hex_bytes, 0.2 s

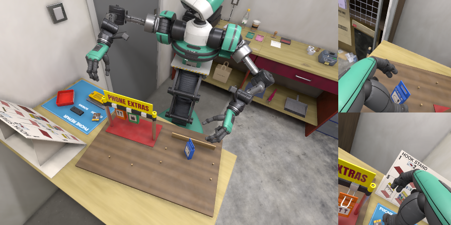R -272 509 646, 1 96 -28, -46 -24 -85, 55, tips 15 12 124, 24 82 125, 7 82 125, -10 40 66, -21 39 60. L 219 611 436, -79 62 -4, -8 -4 100, 68, tips 15 -6 125, 24 -88 126, 6 -88 125, -10 -40 66, -21 -39 60. Base. Camera 808, 6 75 65, 100 -8 0

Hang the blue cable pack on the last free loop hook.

72281A7777B57E954E6CB8008008008008008008008008008008008008008008006E37489608D98EC7054BA800800800800800800800800800800800800800800800800800800
